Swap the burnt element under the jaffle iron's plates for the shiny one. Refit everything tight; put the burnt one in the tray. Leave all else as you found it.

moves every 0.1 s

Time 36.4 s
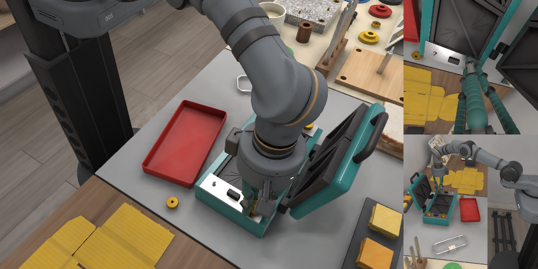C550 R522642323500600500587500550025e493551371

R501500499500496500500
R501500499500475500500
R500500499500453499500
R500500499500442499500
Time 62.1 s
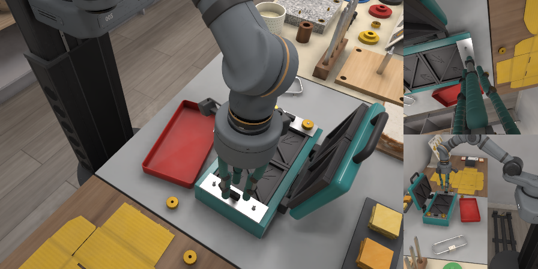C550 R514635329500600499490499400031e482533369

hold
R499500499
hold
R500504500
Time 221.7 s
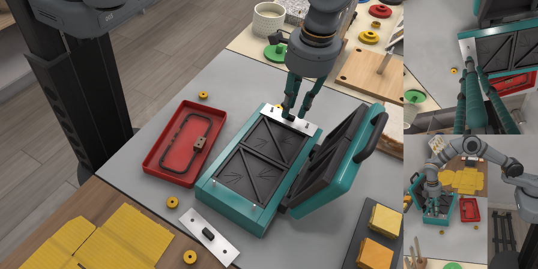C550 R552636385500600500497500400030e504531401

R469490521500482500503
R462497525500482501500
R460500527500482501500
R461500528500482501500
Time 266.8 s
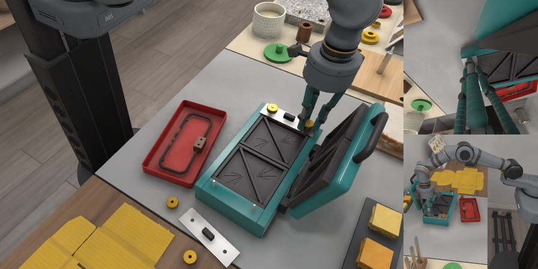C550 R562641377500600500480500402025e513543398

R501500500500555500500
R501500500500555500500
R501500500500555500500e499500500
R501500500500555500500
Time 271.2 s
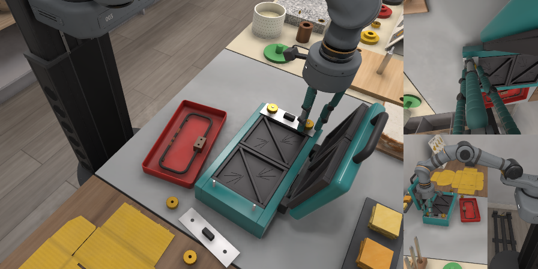C550 R562641377500600500516500401033e512543398

R500500500500446500500
R500500501500445500500
R500500501500445500500
R500500500500449500486e498505498
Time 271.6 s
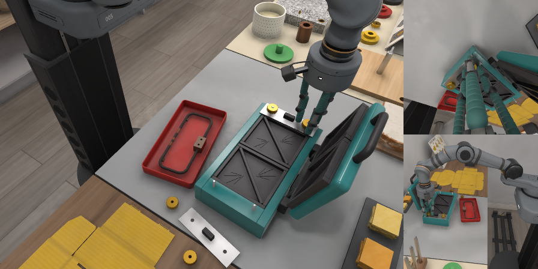C550 R562641378500600500583500444033e512544398

R500500499500468500500
R500500500500488500500
hold
hold
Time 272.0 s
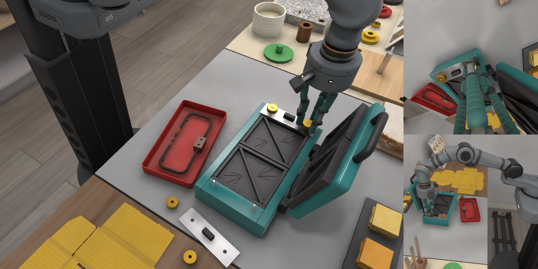C550 R562641377500600500596500471026e512545398

hold
R500500500500501500490
hold
R500500500500504500500
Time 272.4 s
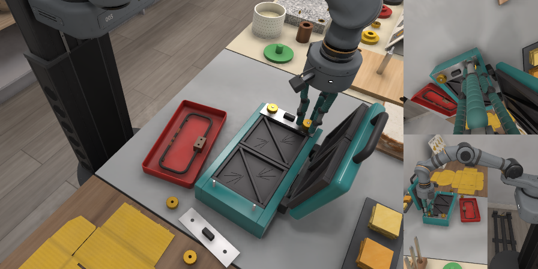C550 R562641377500600500595500470025e512545398

R500500500500523500500
R500500500500543500500
R500500500500553500500
R500500500500555500500
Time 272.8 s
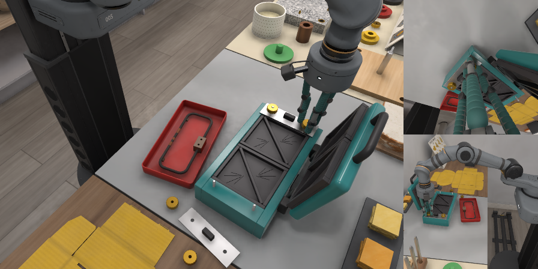C550 R562641377500600500566500425025e512544398

R500500501500555500500
R500500501500555500500
R500500501501555500500
R500500501501555500500
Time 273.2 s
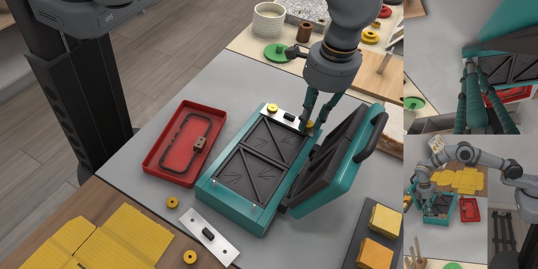C550 R562641377500600500490500401025e513543398

R500500501501555500500
R500500501501555500500
R500500501501554500500
R500500501501555500500e500500499
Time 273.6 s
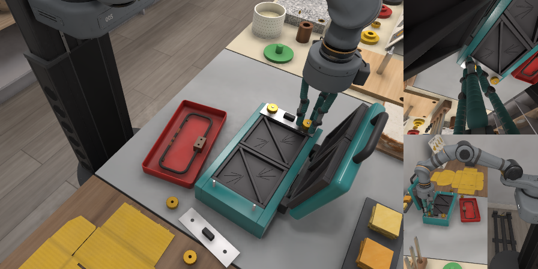C550 R562641377500600500420500440025e513542399

R500500501501555500500
R500500501501555500500
R501500501501555500500
R501500501500555500500
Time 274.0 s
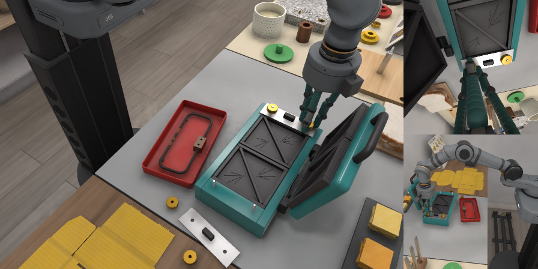C550 R562641377500600500402500518025e514542399

R501500501500555500500
R501500500501555500500
R501500500501555500500
R501500500500555500500
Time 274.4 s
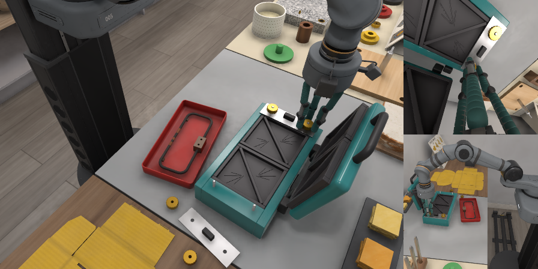C550 R562641377500600500447500585025e515541400

R501500500500555500500
R501500500500555500500e501501500
R501500500500555500500
R501500500500551500500
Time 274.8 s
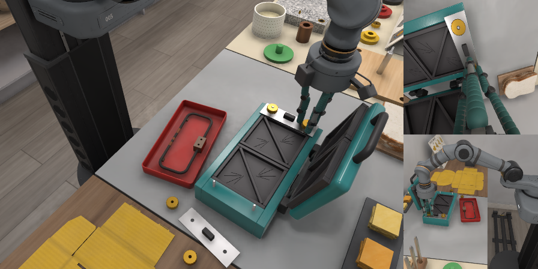C550 R562641377500600500526500597025e515541401

R501500500500532500500
hold
R500500500500502500500
hold
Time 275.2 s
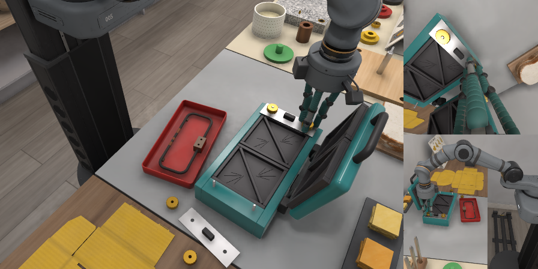C550 R562641377500600500552500585025e515540401

hold
R500500500500500500510
R500500500500500500508
hold
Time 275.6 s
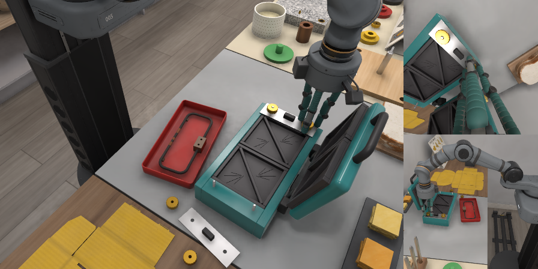C550 R562641378500600500552500585034e515540401

hold
R500500499500496500500
R500500499500477500500
R500500500500456500500
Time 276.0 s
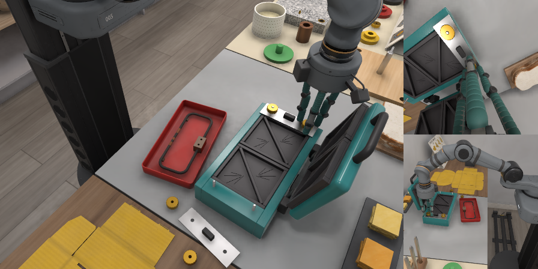C550 R562641377500600500531500595033e515540401

R500500500500447500500
R500500500500445500500
R500500500500445500500
R500500500500445500500
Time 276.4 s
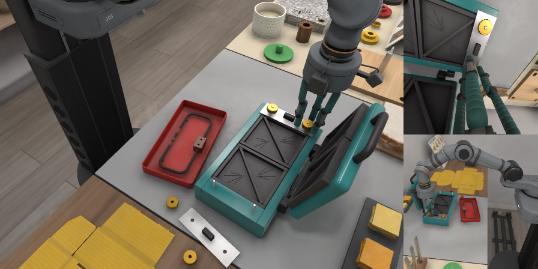C550 R562641377500600500451500587033e515541400

R500500500500445500500
R500500500500446500500
R500500500501445500500
R500500500501445500500
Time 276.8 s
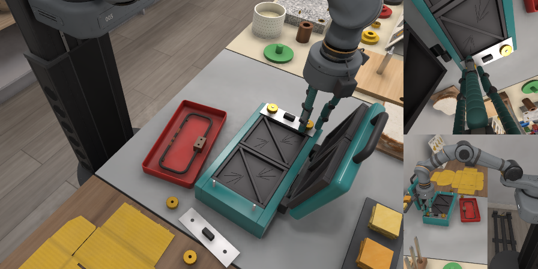C550 R562641377500600500403500523033e514542400

R500501500500445500500
R500501500500445499500
R500500501500445499500
R499499500500445500500
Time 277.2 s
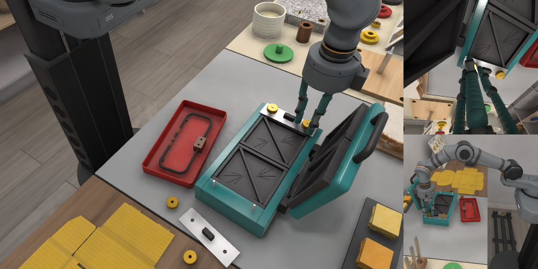C550 R562641378500600500417500444033e513542399

R500500500500445500500
R500501499500446500500
R500500500500445500500
R500500501500445500500
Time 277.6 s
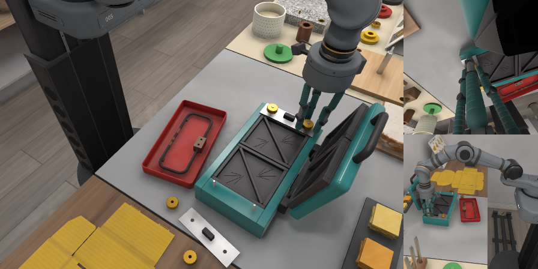C550 R562642377500600500485500401033e513543399

R500500500500445500500e497505497
R500500500500445500500
R499500499500445500500
R500500501500446500500
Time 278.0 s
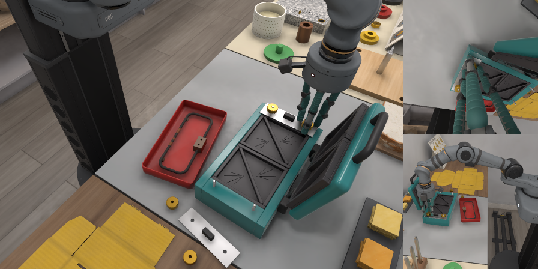C550 R562642377500600500562500422033e512544398

R500500501500446500500
R500500500500449500486
R500500499500468500500
R500500500500488500500
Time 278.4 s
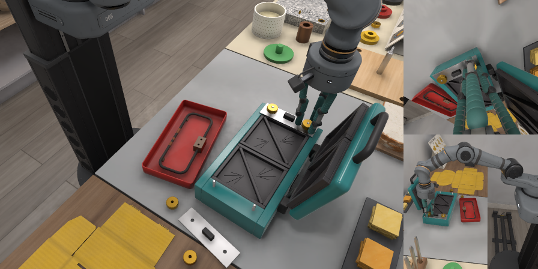C550 R562641377500600500595500470027e512544398

hold
hold
hold
hold
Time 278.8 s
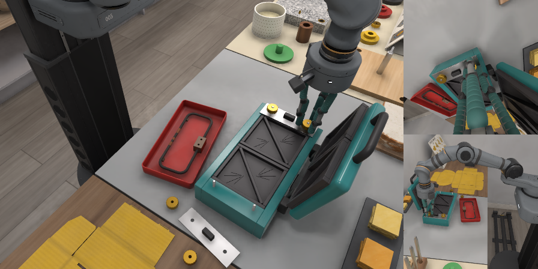C550 R562642377500600500595500470026e512544398

R500500501500500500490
R500500501500504500500
R500500501500523500500
R500500501500544500500
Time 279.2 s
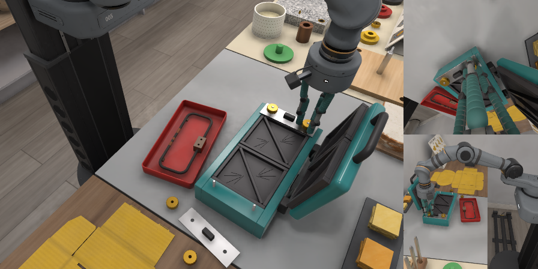C550 R562642377500600500586500449025e512544398

R500500501500553500500
R500500501500555500500
R500500501500555500500
R500500501500556500500
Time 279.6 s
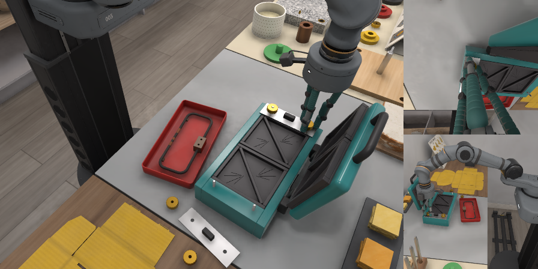C550 R562642377500600500522500402025e512543398

R499500500501556500500e499501498
R499500501501556500500
R499500501501555500500
R499500501501555500500
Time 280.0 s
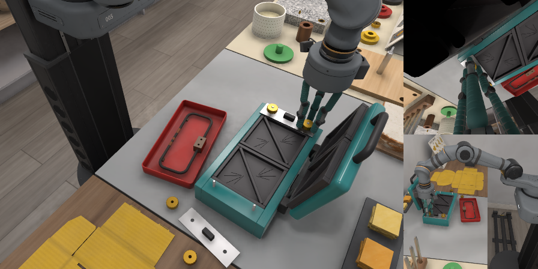C550 R562642377500600500443500418025e513543398

R499500501501555500500
R499500501501556500500
R499500501501556500500
R499500501501555500500
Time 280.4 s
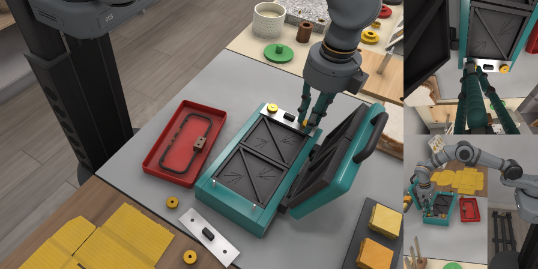C550 R562642377500600499401500487025e513542399

R499500501501555500500
R499500501501556500500
R499500501501556500500
R499500501501556500500
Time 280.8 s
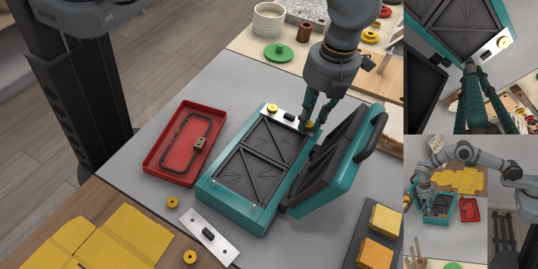C550 R562642377500600500423500563025e514541400

R499500501501556500500
R500500502500556500500e500501500
R500500501500557501500
R500500501501559500500
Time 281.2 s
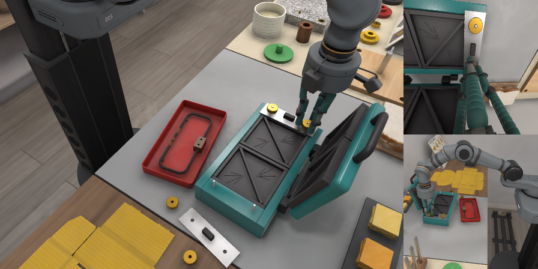C550 R562642377500600500492500600026e514541400

R501500500500559500500
R500500500500555501500
R499500501501537500500
hold
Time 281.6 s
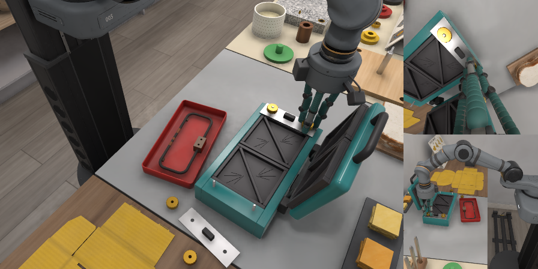C550 R562642377500600500550500587025e515541401

hold
hold
R500500501500501501510
R500500501500501500508
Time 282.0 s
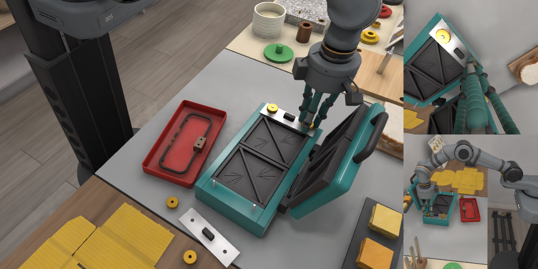C550 R562642377500600500552500585028e515541401

hold
R500499500500500500500
R500495499500498500500
R500486499500496500500
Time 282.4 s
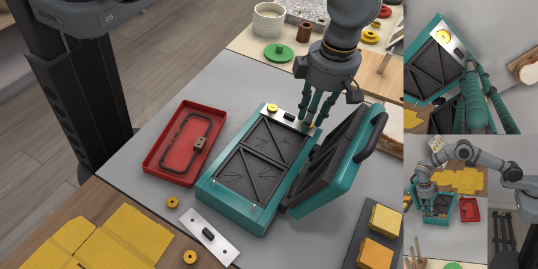C550 R562640377500600500551500586033e515540401

R495481494500487500500
R487482485500472500500
R477489476500462500500
R471495469500458500500
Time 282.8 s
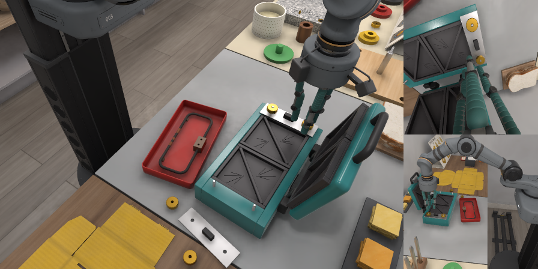C550 R555634370500600500510500600033e510534397

R468499466500457500500
R467500465500457501500
R468500466500457501500
R468500466500457500500
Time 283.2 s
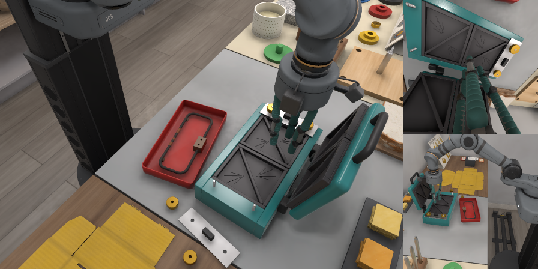C550 R540634355500600500448500585033e500532387

R467501465500458500500
R467500465500458500500
R468500466500457500500
R468500466500457500500
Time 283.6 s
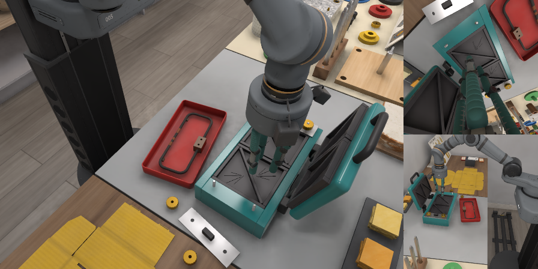C550 R526634341500600500407500537033e490531377

R468500466500457500500
R468500465500457500500
R468500465500457500500
R467500465500457500500
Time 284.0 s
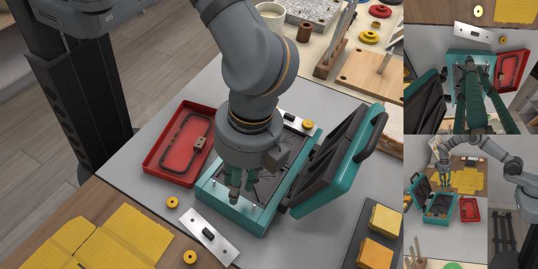C550 R511634326500600500403500474033e480533368

R469503467499458500500
R472508471499458500500
R481517479500457500500
R491530489500458500500
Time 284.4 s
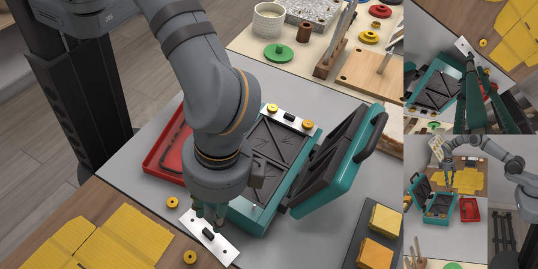C550 R501639315500600501438501422033e472539360

R498537497499463500500
R500533500499470500500
R500522500499479500500
hold
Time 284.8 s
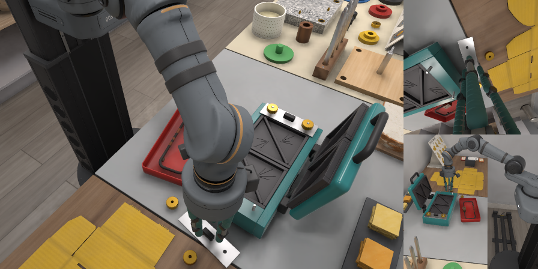C550 R501651315500600500473500404033e473547357

R500502500
hold
R500500500500500500500
hold
hold
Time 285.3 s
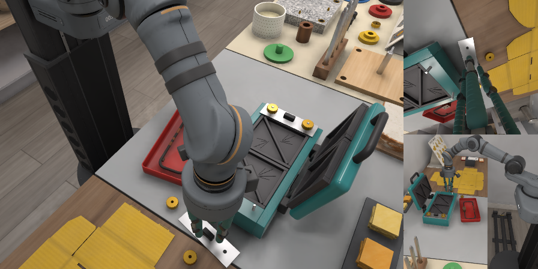C550 R501651315500600500473500404033e473547357

R500507500
R500514499
R500516499
R500514499
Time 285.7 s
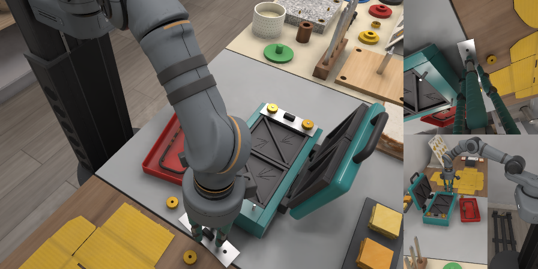C550 R501657314500600500473500404033e474551356

R500508500
hold
hold
R500500500500500500475
R500500500
